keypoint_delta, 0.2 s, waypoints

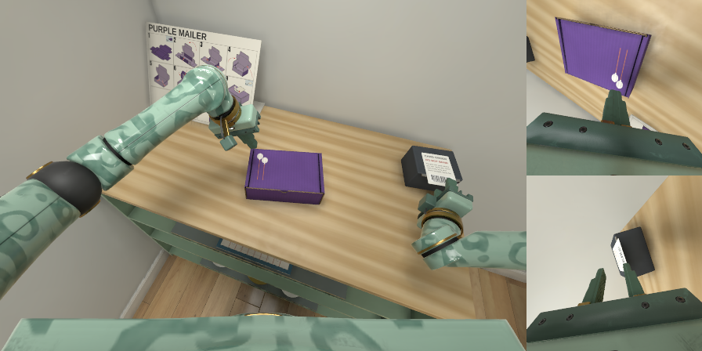R 459 490 300, 57 24 79, -16 97 -18, 32. L -29 452 420, 39 91 15, -92 37 16, 0. Base. Head 0 55. Camera 1400, 0 82 57, 100 0 0

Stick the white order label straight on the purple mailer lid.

R498544500501458497511460512 L500500500496501500504498499 B500500500
